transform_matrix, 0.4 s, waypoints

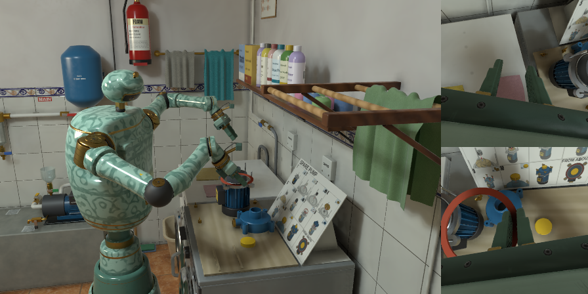R 553 -8 243, 56 35 -75, 53 -85 0, 9. L 432 457 299, 61 -2 -79, -5 -100 -1, 37. Base. Camera 767 -1378 797, -21 94 -28, 98 21 0
right matrix: 0.635 0.534 0.558 0.553 0.405 -0.845 0.348 -0.008 0.657 0.005 -0.754 0.243; gripper: 0.009
left matrix: 0.788 -0.046 0.614 0.432 -0.040 -0.999 -0.024 0.457 0.615 -0.006 -0.789 0.299; gripper: 0.037
base: 0.000 0.000 0.000

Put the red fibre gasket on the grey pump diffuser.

right matrix: 0.552 0.684 0.477 0.536 0.514 -0.729 0.451 0.129 0.657 -0.003 -0.754 0.261; gripper: 0.000
left matrix: 0.787 -0.047 0.615 0.432 -0.040 -0.999 -0.025 0.457 0.615 -0.005 -0.788 0.299
